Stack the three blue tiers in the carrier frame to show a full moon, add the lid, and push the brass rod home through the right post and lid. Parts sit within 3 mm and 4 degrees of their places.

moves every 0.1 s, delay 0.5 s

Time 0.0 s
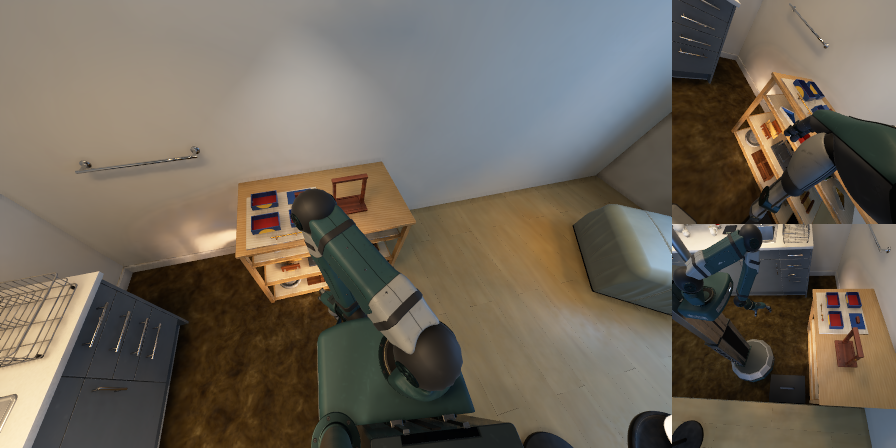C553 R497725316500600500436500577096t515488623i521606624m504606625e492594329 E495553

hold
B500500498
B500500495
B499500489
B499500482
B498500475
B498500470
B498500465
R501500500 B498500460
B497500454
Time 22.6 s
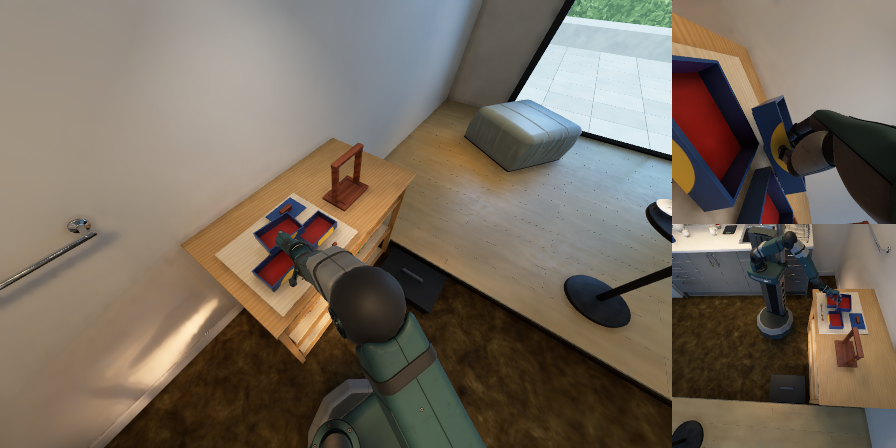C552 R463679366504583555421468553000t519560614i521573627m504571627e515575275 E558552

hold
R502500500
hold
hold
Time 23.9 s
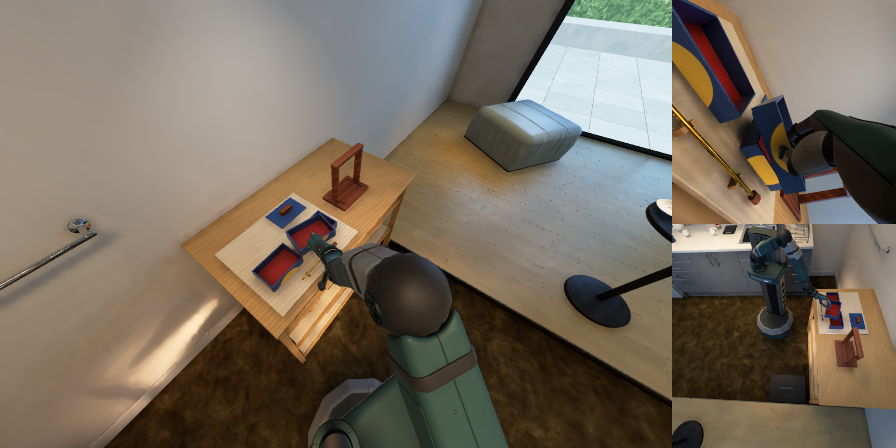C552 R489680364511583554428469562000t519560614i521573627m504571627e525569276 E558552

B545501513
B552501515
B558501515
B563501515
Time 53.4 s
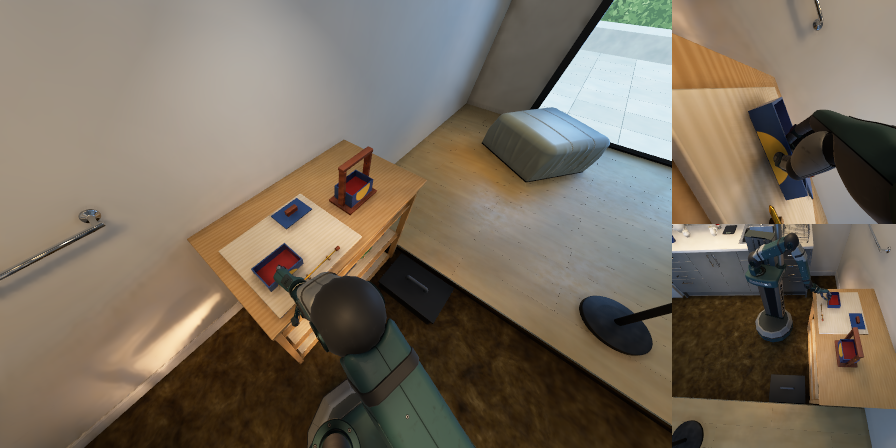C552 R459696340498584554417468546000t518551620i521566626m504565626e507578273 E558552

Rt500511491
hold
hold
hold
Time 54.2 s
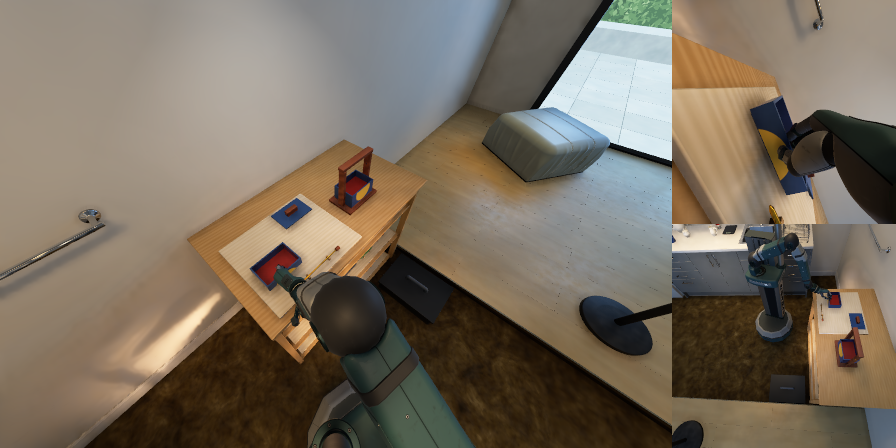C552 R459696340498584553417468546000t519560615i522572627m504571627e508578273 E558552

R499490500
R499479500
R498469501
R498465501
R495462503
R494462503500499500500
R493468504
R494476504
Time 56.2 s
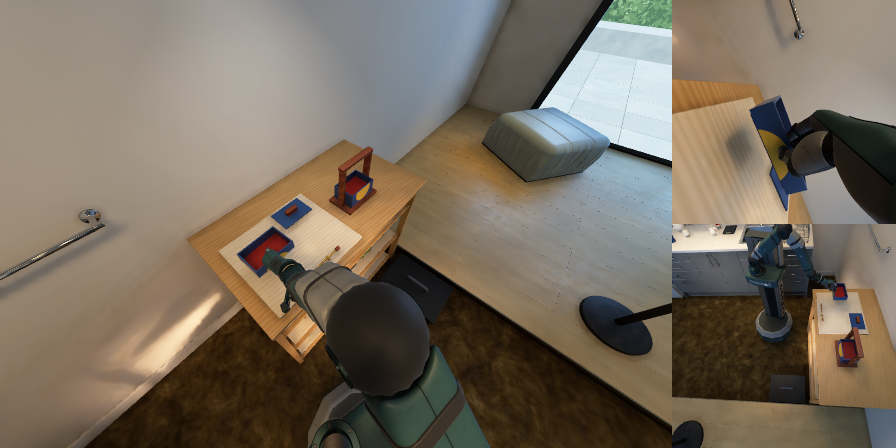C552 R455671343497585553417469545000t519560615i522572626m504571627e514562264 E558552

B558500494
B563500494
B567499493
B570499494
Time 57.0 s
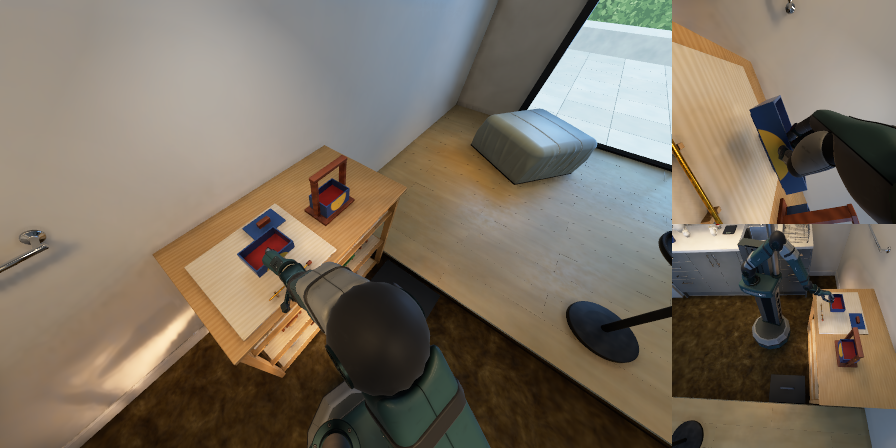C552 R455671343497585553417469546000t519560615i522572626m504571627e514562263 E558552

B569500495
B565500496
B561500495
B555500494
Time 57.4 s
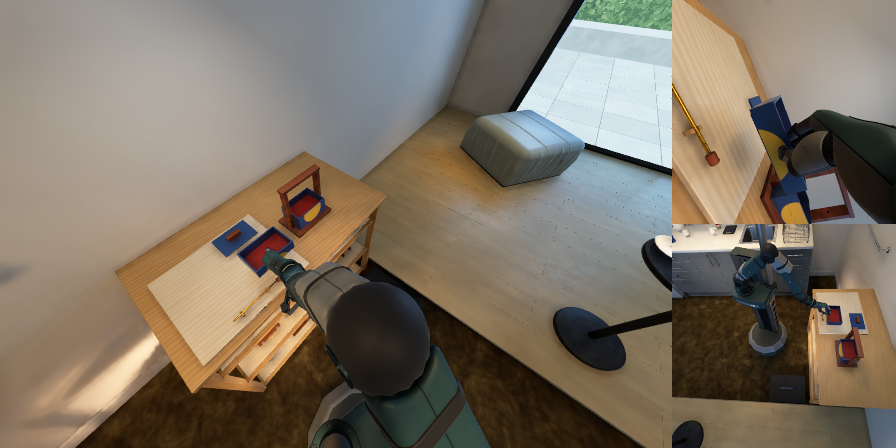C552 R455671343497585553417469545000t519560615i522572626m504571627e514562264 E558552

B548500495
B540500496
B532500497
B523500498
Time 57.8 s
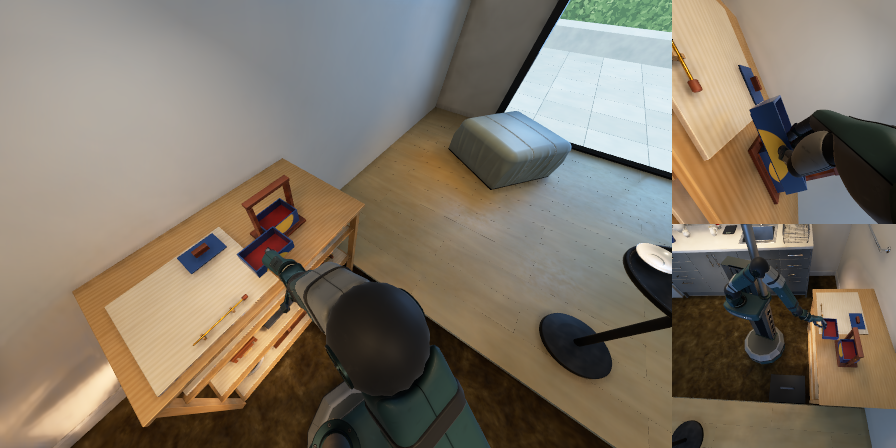C552 R455671342497585553417468545000t519560615i522572626m504571627e514562263 E558552

B514500498
hold
hold
hold
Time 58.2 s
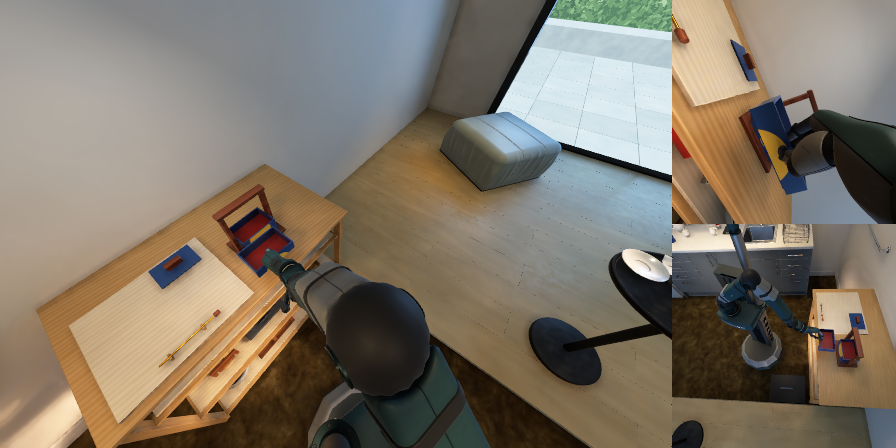C552 R455671342497585553417468545000t519560615i522572626m504571627e513562263 E558552

hold
hold
R494500507
R486500515501500501500
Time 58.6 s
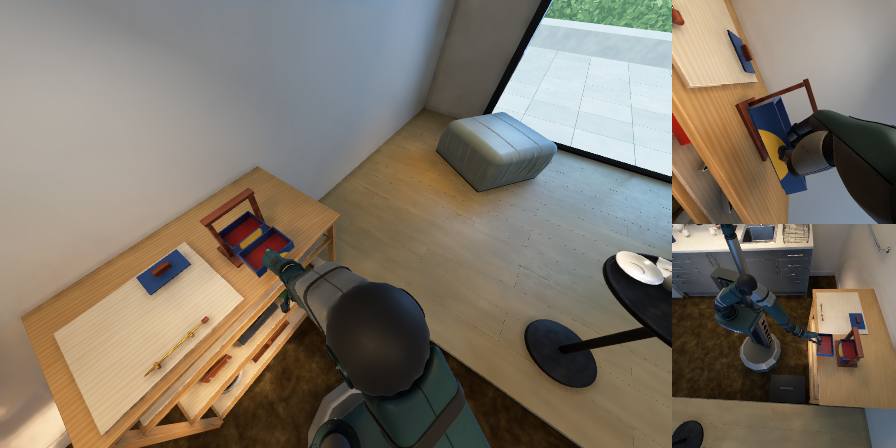C552 R455671342497585553417468545000t519560615i522572626m504571627e513562263 E558552

R478500524502499501500
R475500529
R476500527
R478500523501499501500
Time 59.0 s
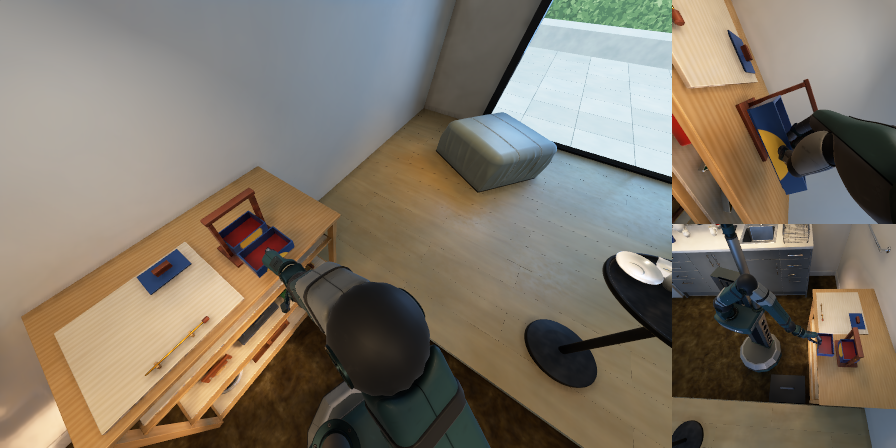C552 R455671342497585553417468545000t519560615i522572626m504571627e513562263 E558552

R477500521
R475499522
R473500523500499500500
R473500522499499499500
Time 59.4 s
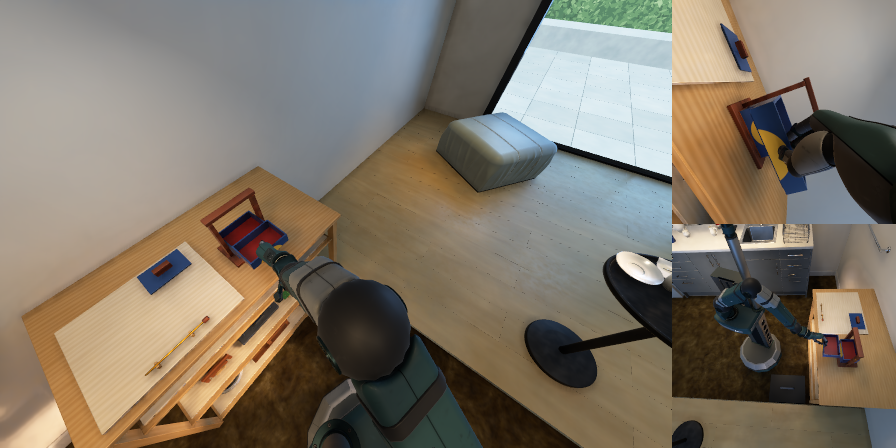C552 R448671352496584555417467544000t519560615i522572626m504571627e510568267 E558552

R475500520499499499500
R477500518500499499500
R480501516500499500500
R483501513
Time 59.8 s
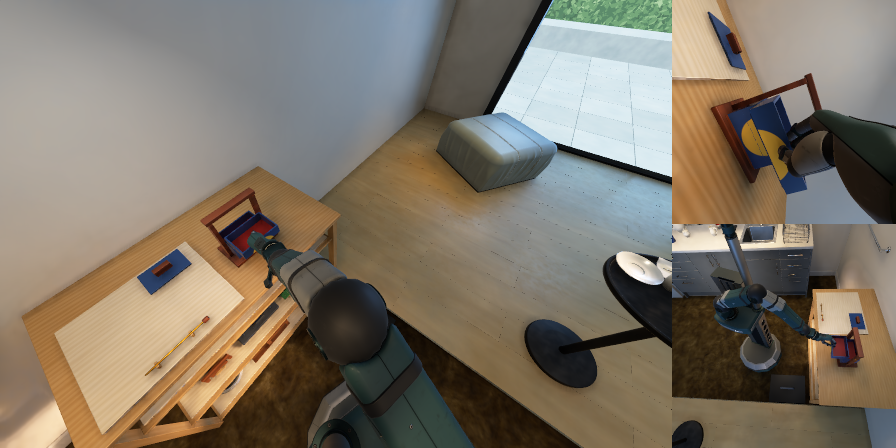C552 R438671361496584555416467544000t519560615i522572626m504571627e507576271 E558552

R490500507
R496499502
hold
hold
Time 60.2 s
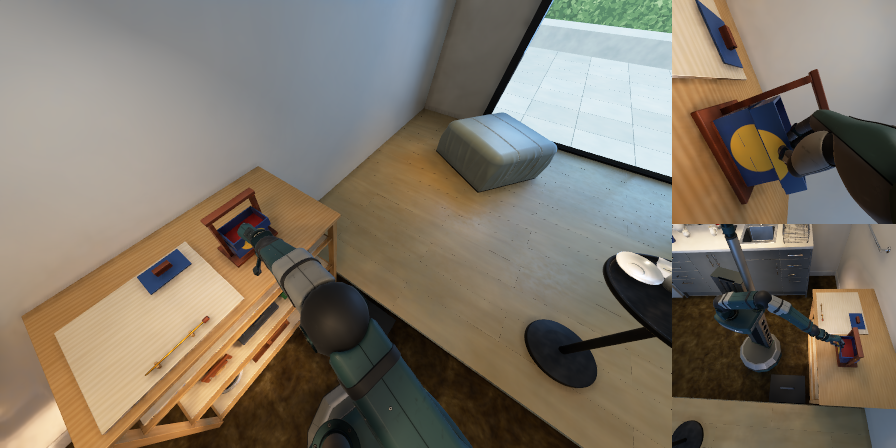C552 R428672370496585553415469543000t519560615i522572626m504571627e503587274 E558552

hold
hold
hold
hold
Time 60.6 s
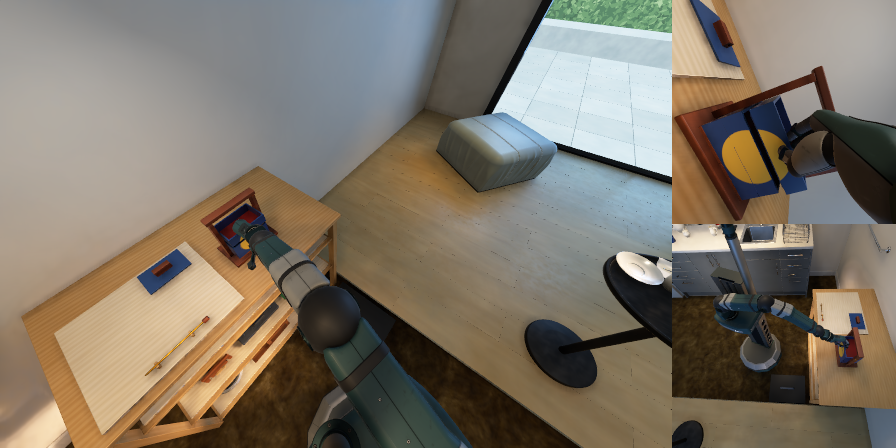C552 R423672374496585553415469543000t519560615i522572626m504571627e501594275 E558552

hold
hold
R500499500
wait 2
R501502500
R501504501
R501505501
R500503500
R498502501
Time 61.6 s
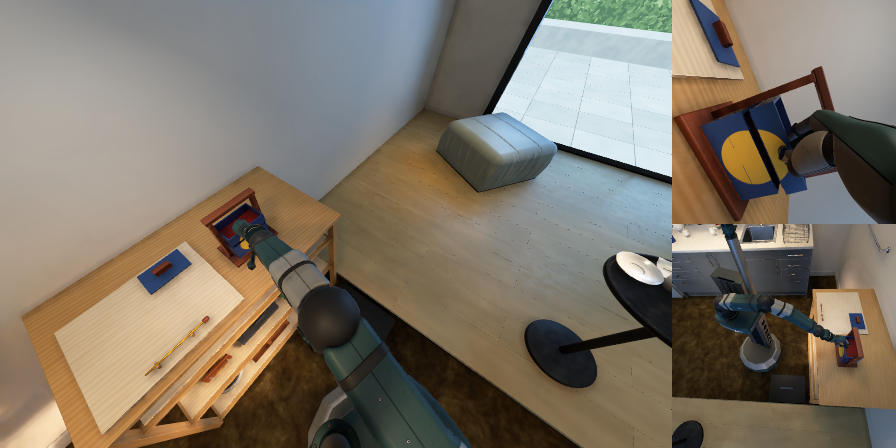C552 R423672374496585553415469542000t519560615i522572626m504571627e501594276 E558552

R497501502501500501500
R498504501503500502500
R500505500504500504500
R501504498
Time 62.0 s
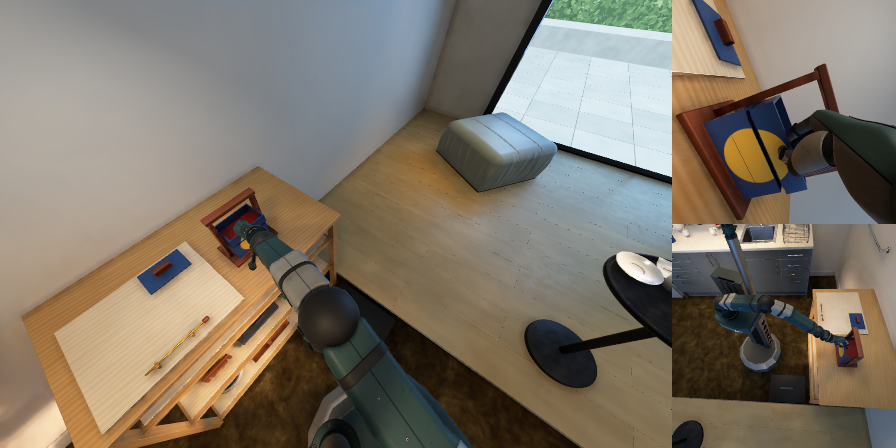C552 R423674374496585553415469543000t519560615i522572626m504571627e501595276 E558552

R500502498
R499501498
R499501498
R500500499
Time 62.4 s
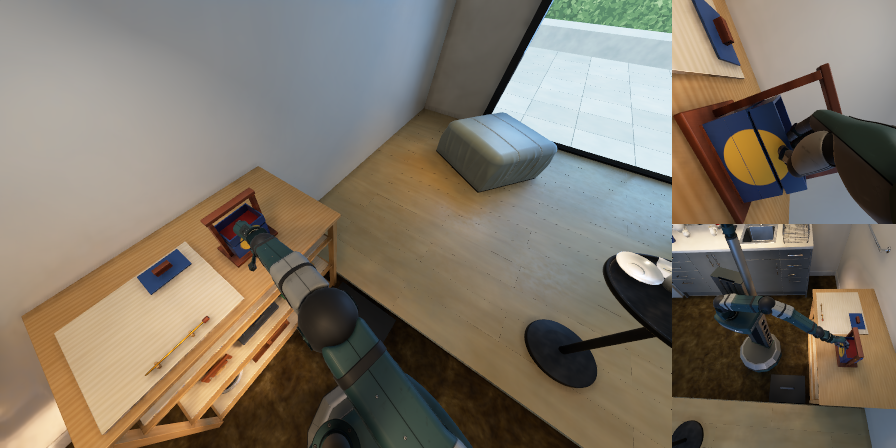C552 R422675375494583555415467542000t519560615i522572626m504571627e500597276 E558552

hold
R501500500
hold
hold
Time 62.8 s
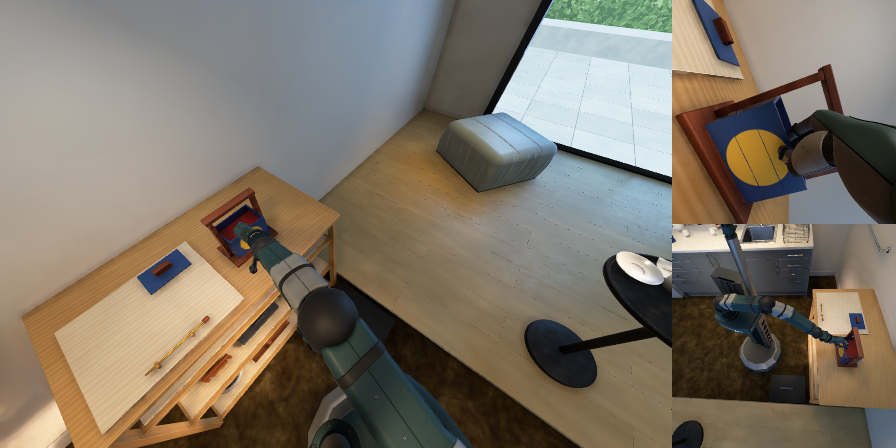C552 R422676374493582556416464541000t519560614i522572626m504571627e500597276 E558552

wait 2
Rt500498501i500496499m500497499
Rt501500500i500499500m500499500
Rt500498500i500502500m500502500
Rt500497500i500505500m500505500
Rt498479505i500509499m500509499
Rt497463508i500513499m500510498
Rt497468507i500505499m500503498
Rt498480504i500496500m500498499
Rt499491502
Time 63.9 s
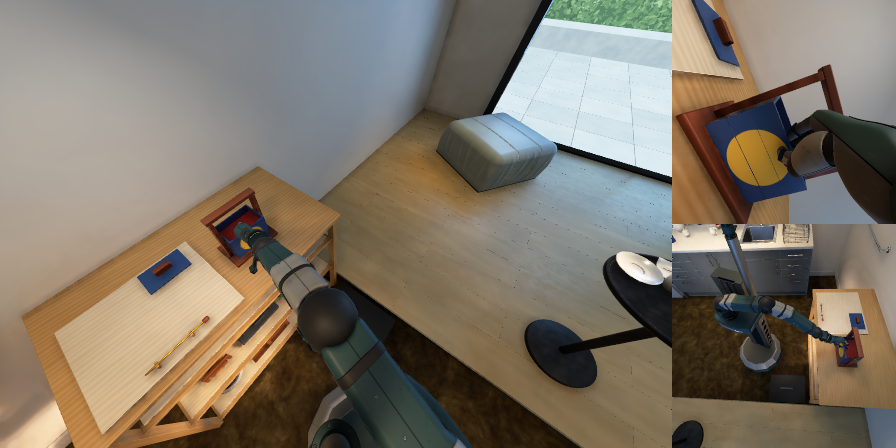C552 R422676374493582556416464541000t519558615i522573626m504572628e500597276 E558552

Rt500495501i500495500
R500494500
R500485500t500498500
R505477496
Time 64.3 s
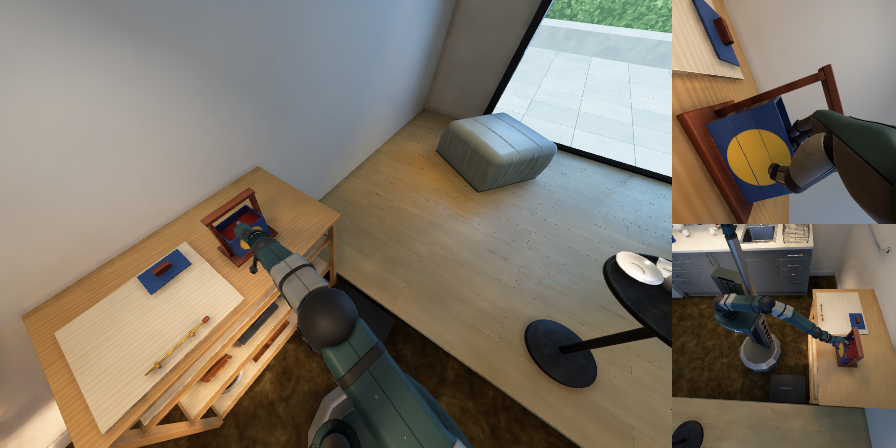C552 R422676374493582556416464541041t516527623i522585626m504581626e500597276 E558552

R513476489
R523480483499502502500
R533489477496505505500
R532499480492509510500
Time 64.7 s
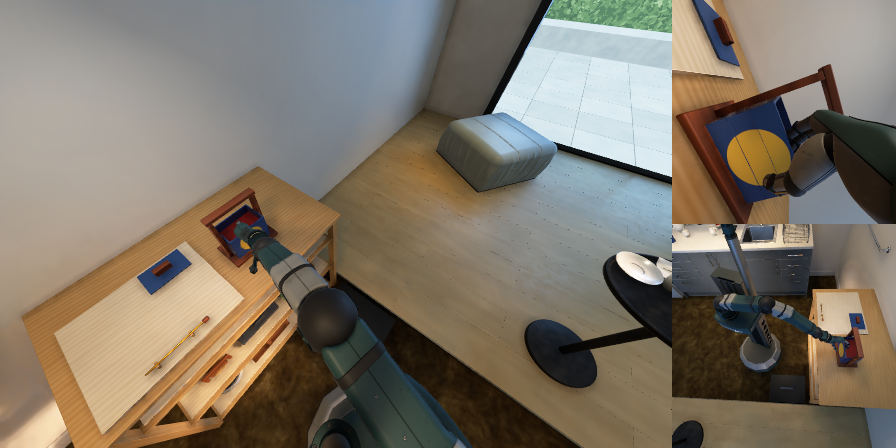C552 R422676374493582556416464541046t515518624i522578626m504578626e500597276 E558552

R522506491488513517500
R512511501485515522500
R508512506484516523500
R508512506484516524500
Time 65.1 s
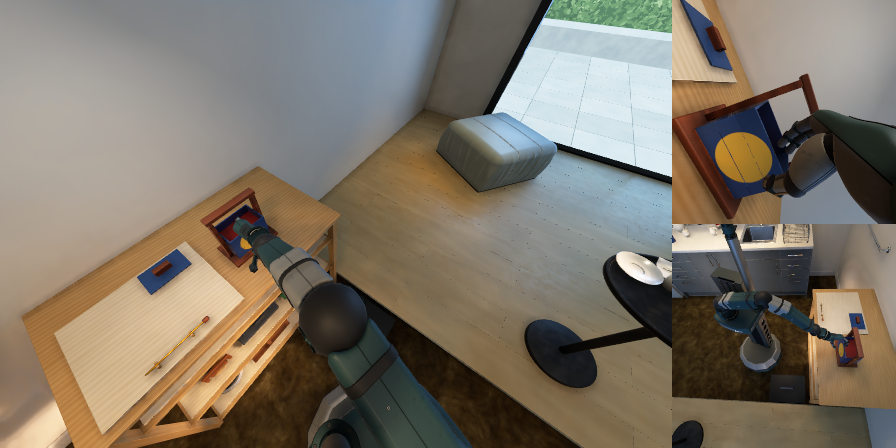C552 R427667370492582556417463542047t515516624i522578625m504578626e503585273 E558552

R508512504484516524500
R508512504485515525500
R509512504485515525500
R509513504485515525500
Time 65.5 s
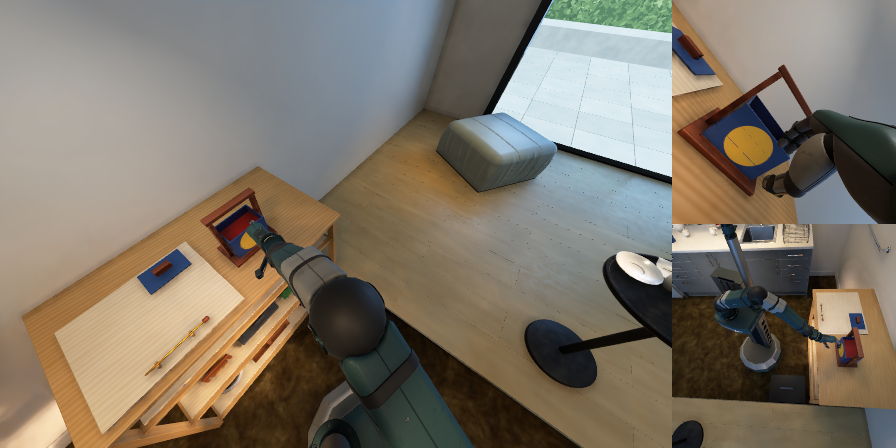C552 R436668365482587545434455561047t515516624i522578625m504578626e507578272 E558552

R508513503485515525500
R508514503485514525500
R509513503486514526500
R509513503486514525500
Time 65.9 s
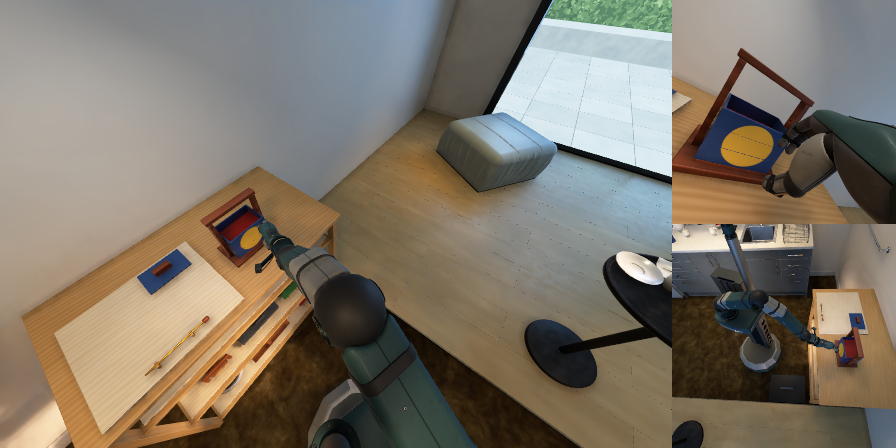C552 R438673367460586531467455583047t515516624i522578625m504578626e508581275 E558552

R508513503486513525500
R506512502488511521500
R505509502491508517500
R503506501494506511500
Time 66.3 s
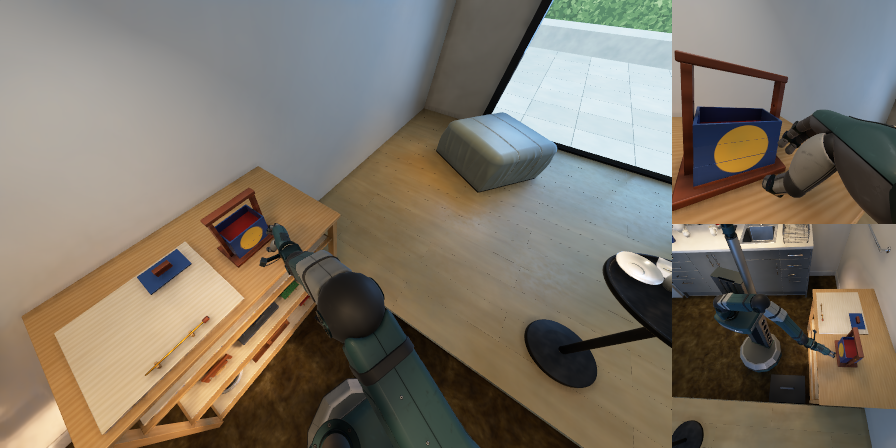C552 R440678368437574525500468595047t515516624i522578625m504578626e509586278 E558552

hold
R501500500
R501500500500500500500
hold
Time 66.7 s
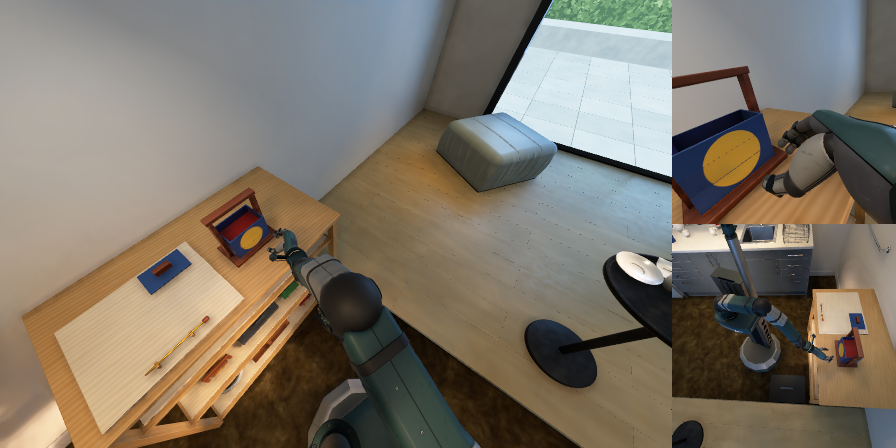C552 R443683369420554525525492596047t515516624i522578625m504578626e509591280 E558552

hold
B498500499
B494500498
B487500496
B479500494
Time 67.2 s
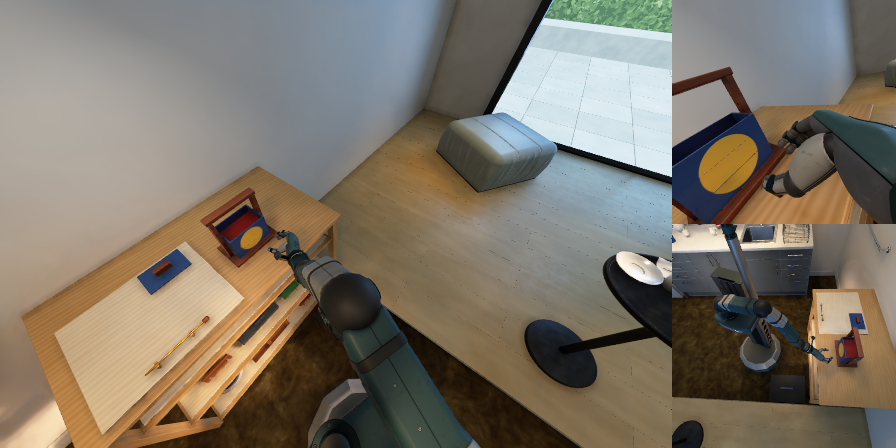C552 R443684369416547527530500595047t515516624i522578625m504578626e509593281 E558552

B472500492
B465500490
B459500488
B452501486
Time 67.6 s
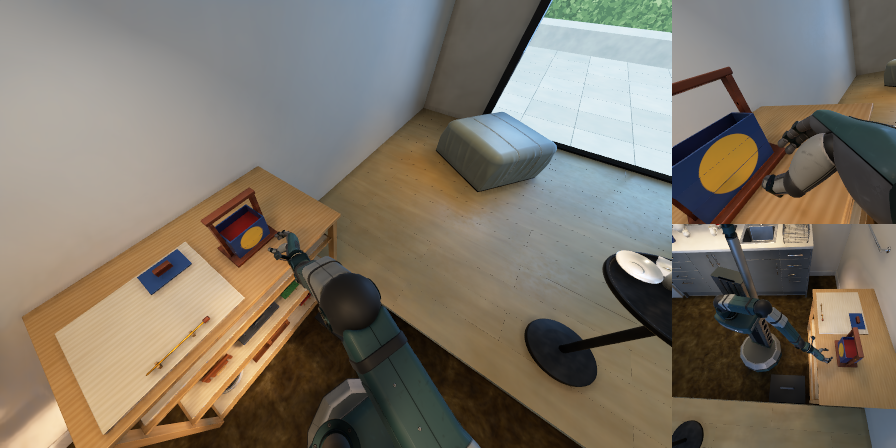C552 R443684369416547527530500595047t515516624i522578625m504578626e509593281 E558552

B447501484
B442501484
B438501483
B433501481
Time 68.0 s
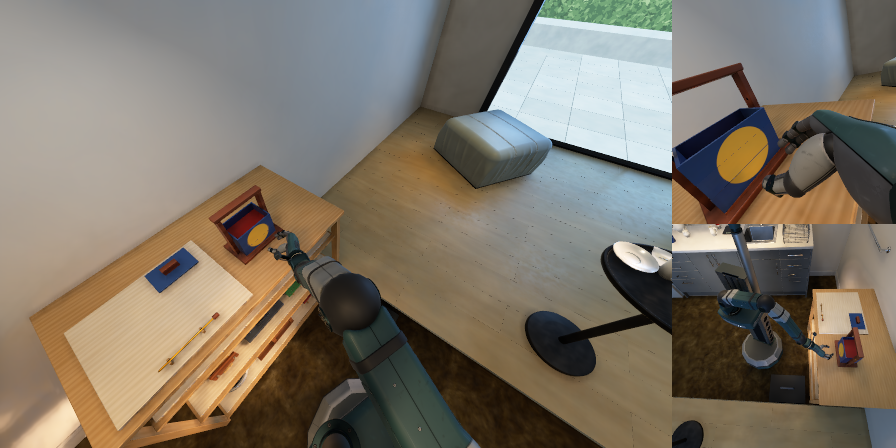C552 R443684369416547527530500595047t515516624i522578625m504578626e510593282 E558552

B430501480
B427501480
B425502478
R501499500 B424502478
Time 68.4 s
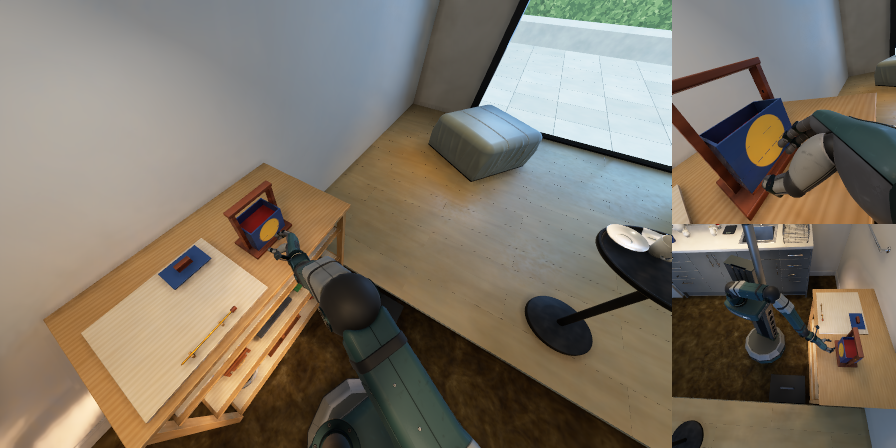C552 R443684369416547527530500595047t515516624i522578625m504578626e511593283 E558552

B424502479
R500500500 B424501480
B424501479
B426502479
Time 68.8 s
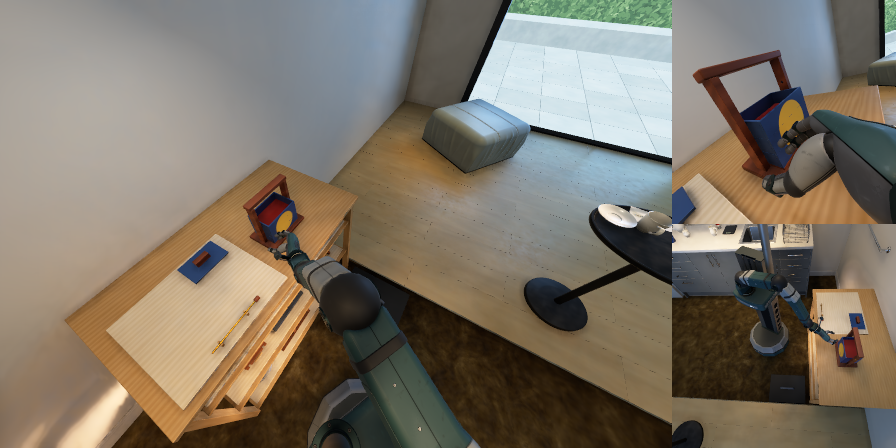C552 R443684369416547527530500595047t515516624i522578625m504578626e512593283 E558552

B428502479
B432501481
R500500500 B435501483
B439501483
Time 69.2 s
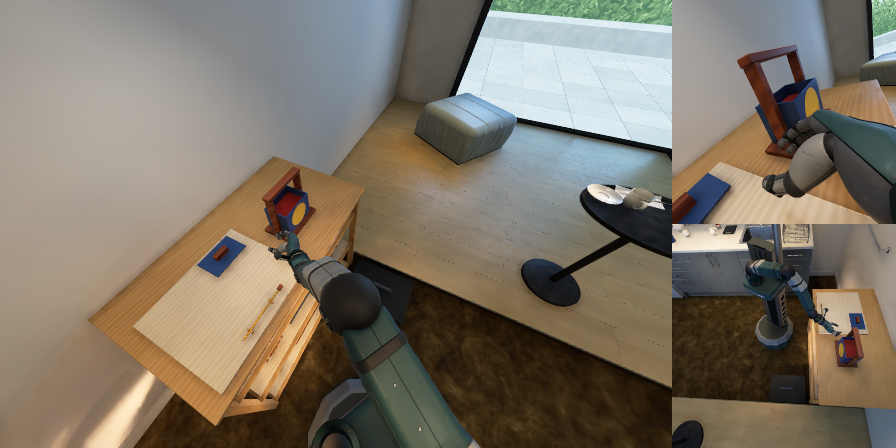C552 R444684369416547527530500595047t515516624i522578625m504578626e512593283 E558552

B444501484
B449501486
B455501487
B461501490
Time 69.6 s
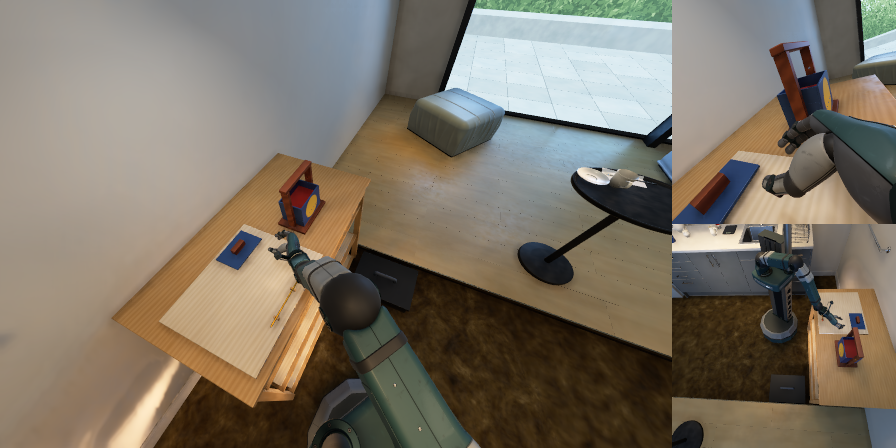C552 R444684369416547527530500595047t515516624i522578625m504578626e512593283 E558552

B468500492
B475500494
B482500495
B489500495
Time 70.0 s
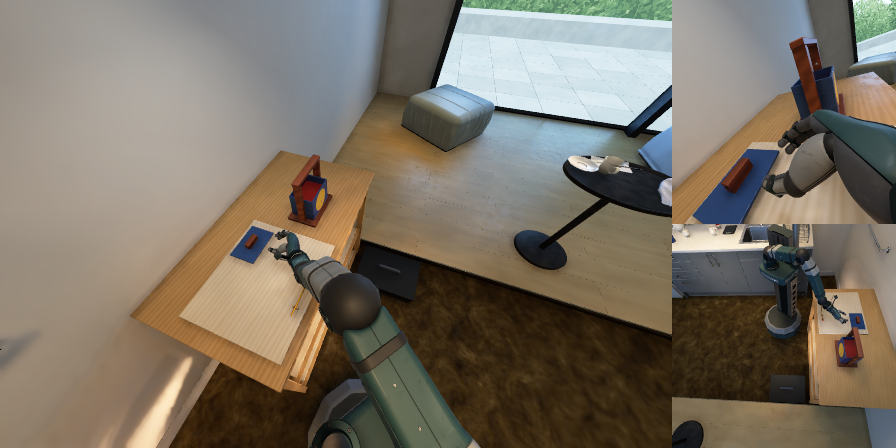C552 R444684369416547527530500595047t515516624i522578625m504578626e511593282 E558552

hold
hold
hold
hold
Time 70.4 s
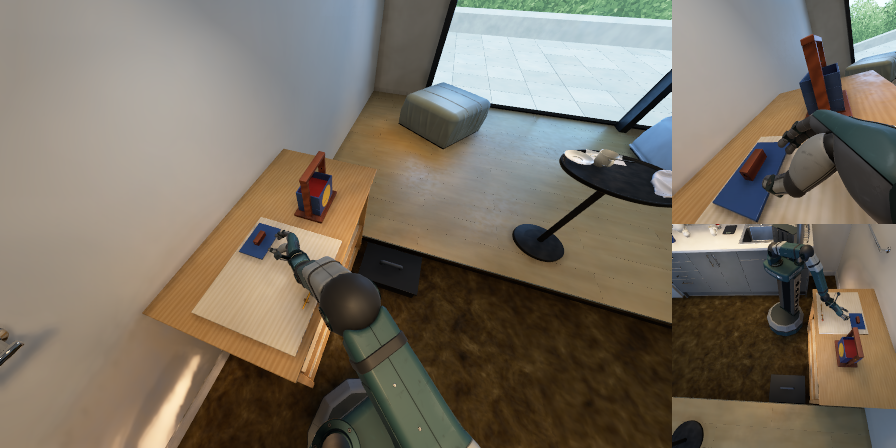C552 R444684370416547527530500595047t515516624i522578625m504578626e510593282 E558552

hold
R495500506t500492500i500508500m500508500
R489500513t500485500i500515500m500515500
R484500519
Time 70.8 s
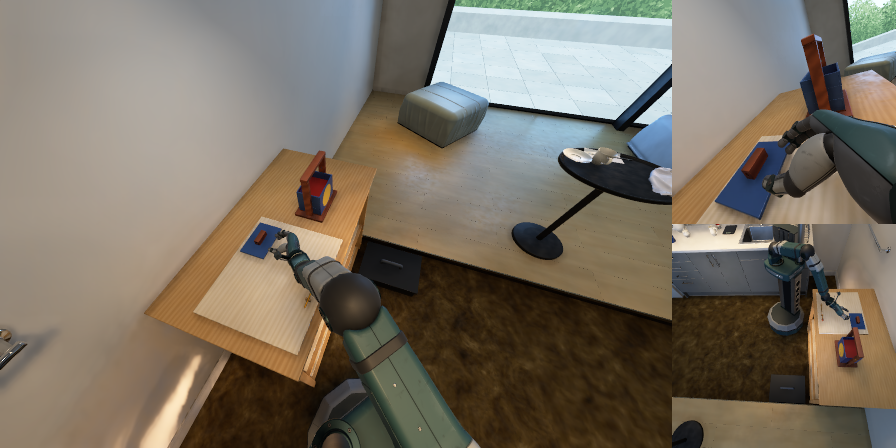C552 R443684369416547527530500595047t515516624i522578625m504578626e509593281 E558552

R482499521500499500500
R484499519
R488499515
R494500509
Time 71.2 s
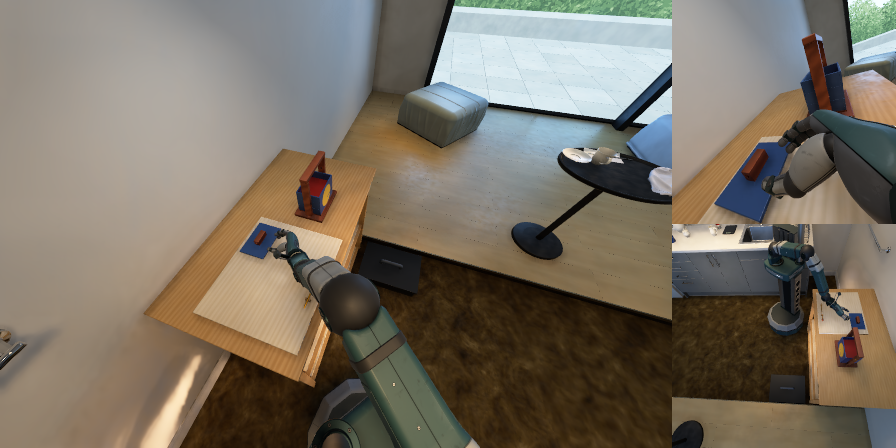C552 R442684371416547527530500595055t515512625i522582626m504582626e509594281 E558552

hold
hold
hold
hold
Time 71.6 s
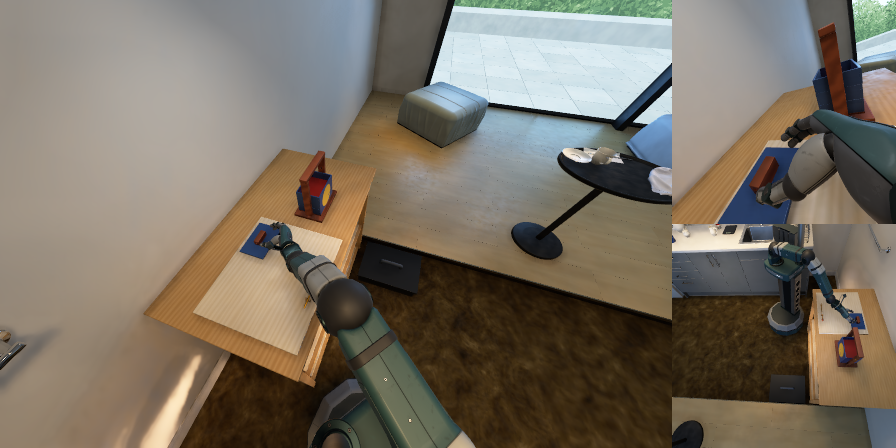C552 R435684379416547526529500596076t515502624i522592626m504593626e507602282 E558552

hold
hold
R500499499
hold
R499500499
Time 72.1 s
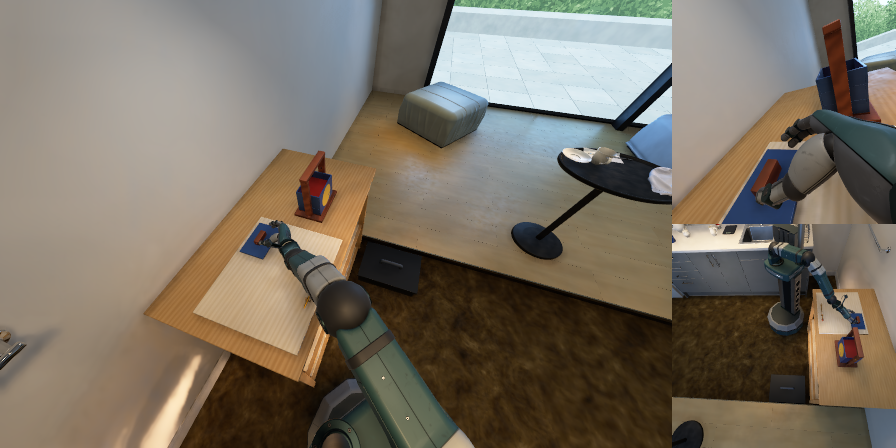C552 R434684380416547526529500596076t515501624i522592626m504593626e507604283 E558552

hold
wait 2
R493507502500499500500
R485515504
R482519505499498500500
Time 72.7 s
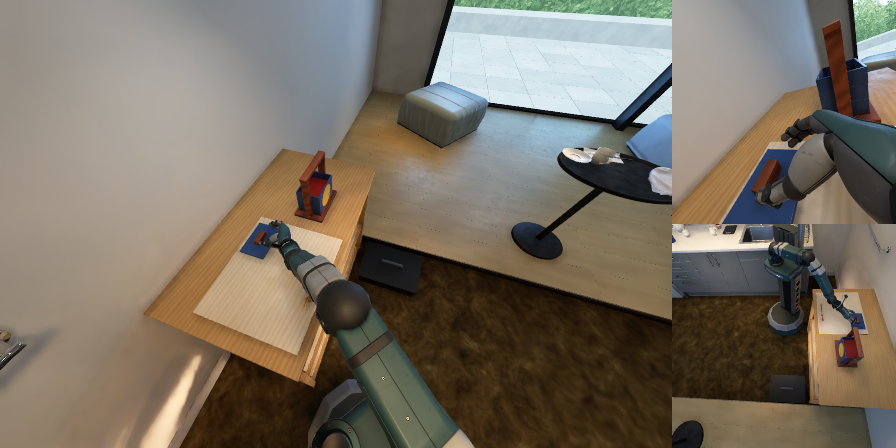C552 R434684380416547526529500596076t515501624i522592626m504593626e507604283 E558552

R485517505
R487515504500499500500
R489513503
R493508502501499500500
hold
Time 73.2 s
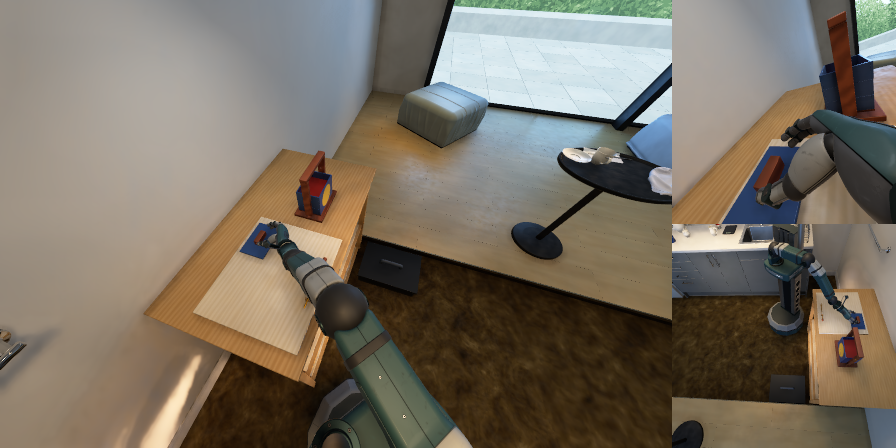C552 R431687381415547525528500596076t515501624i522592626m504593626e506610283 E558552

R500501500500500500500
hold
hold
Rt500508500i500493500m500501500
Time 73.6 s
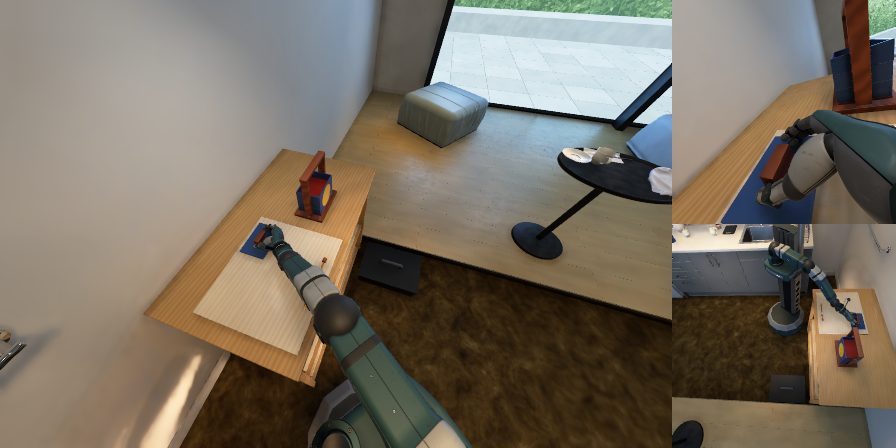C552 R425694382415548523526501596076t515501624i522592626m504593626e504622282 E558552

Rt500518500i500483500m500497500
Rm500484500
Ri499489500
R500500499t501514499i499484498
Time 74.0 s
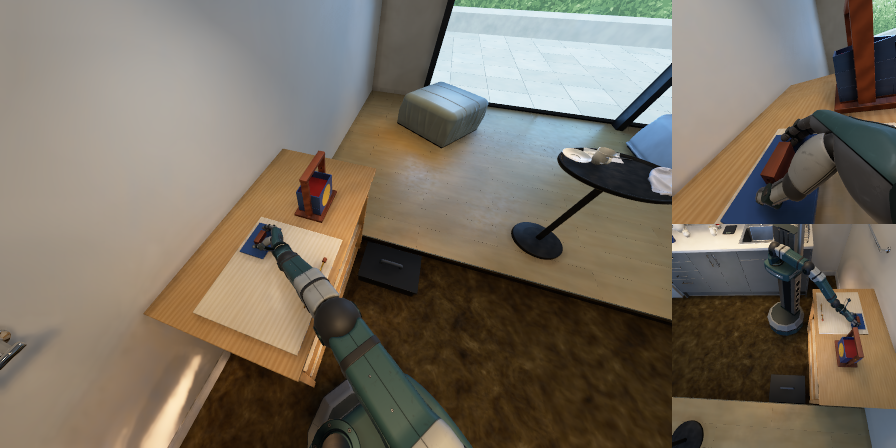C552 R424695383415547523526500597076t515501624i522592626m504592625e504624282 E558552

Rt501517498i499483498m499497500
Rt500518498i499485498m499499500
hold
R499500499
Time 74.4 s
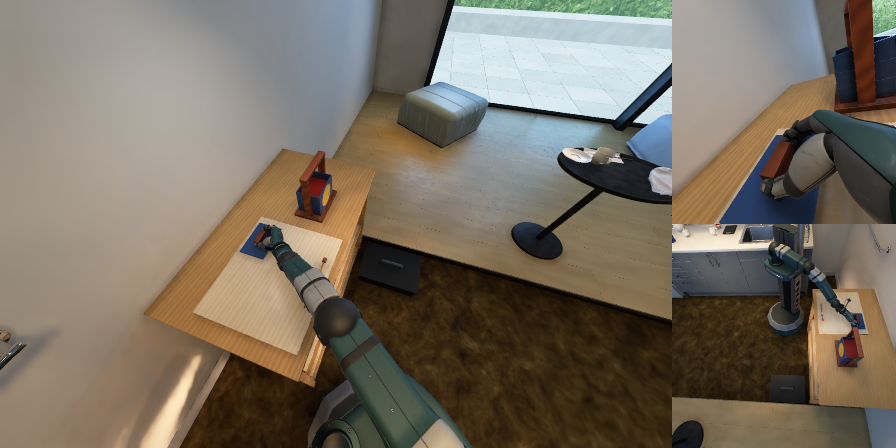C552 R424695383415547523526500597057t515512625i522582626m505584626e504624282 E558552

Rt502517498i500485498m499500500
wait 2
R500490498
R502478497
R505466496t504517498
R509463493
R518465487500501500500t505516498
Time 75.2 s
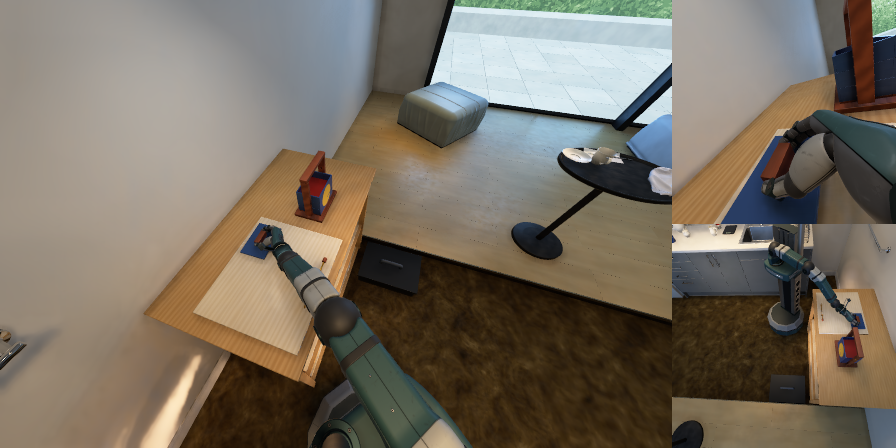C552 R424695383415547523526500597054t513512625i521581626m505582626e504624282 E558552

R527470480500502500500
R535477474500502500500t503516498
R539482471500502500500t501517498
R541485471500503499500
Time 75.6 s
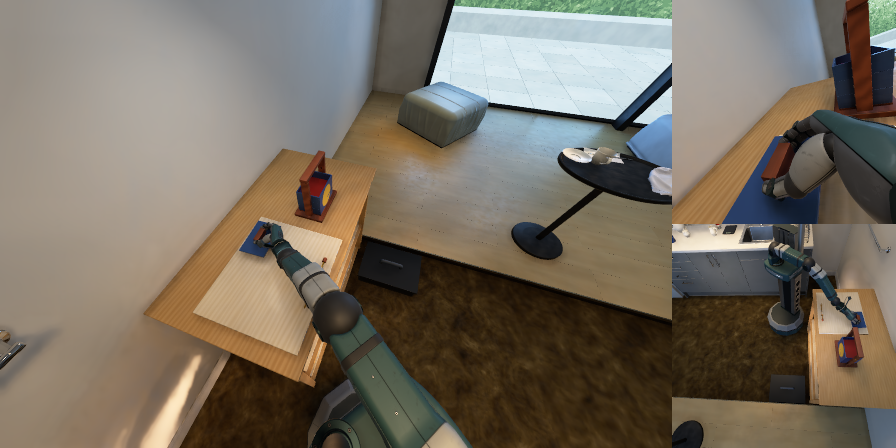C552 R426687382415548523526500596055t513512625i521581626m504582626e505614282 E558552

R541485471500503499500
R541485470500503500500
R541485470500503500500
R541485470500504500500
